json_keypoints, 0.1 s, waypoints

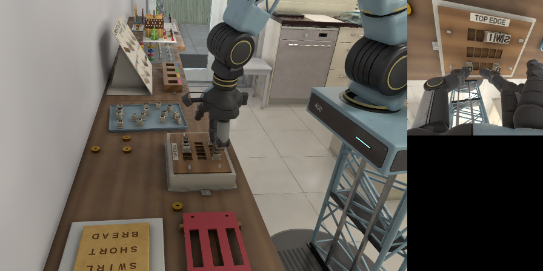R 490 -26 100, -1 -16 -99, -4 -99 16, 20, tips 0 -23 175, 30 114 166, 0 20 178, -30 115 165. Base. Camera 728 715 545, -23 -84 -48, -97 23 7
{"arm": {"points": [491.0, -6.3, 218.1, 490.9, -6.0, 96.5, 489.5, -45.1, 102.8], "thumb": [0.0, -23.1, 175.5], "index": [30.3, 113.5, 165.8], "middle": [0.0, 19.8, 177.6], "ring": [-30.3, 115.1, 165.2]}, "base": [0.0, 0.0, 0.000]}

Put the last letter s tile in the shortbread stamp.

{"arm": {"points": [501.0, -45.8, 222.1, 501.5, -44.0, 100.4, 507.7, -84.0, 106.7], "thumb": [0.0, -23.7, 175.6], "index": [30.3, 123.5, 157.8], "middle": [0.0, 21.1, 178.0], "ring": [-30.3, 120.0, 160.8]}, "base": [-0.9, 0.0, 0.000]}
